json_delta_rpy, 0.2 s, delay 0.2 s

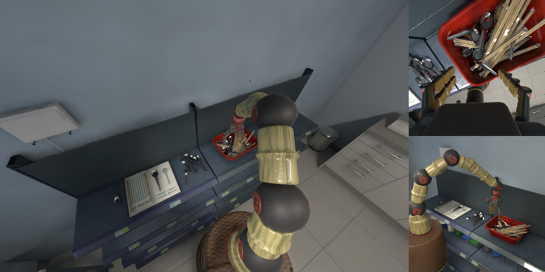R 626 -148 187, 0 3 -100, -13 -99 -3, 110. Base. Camera 57 174 957, 65 -13 -75, -20 -98 0

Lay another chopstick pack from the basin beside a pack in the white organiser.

{"arm": {"position": {"x": 8.0, "y": -46.0, "z": -2.1}, "rotation": {"roll": -0.3, "pitch": -0.1, "yaw": -0.8}}}
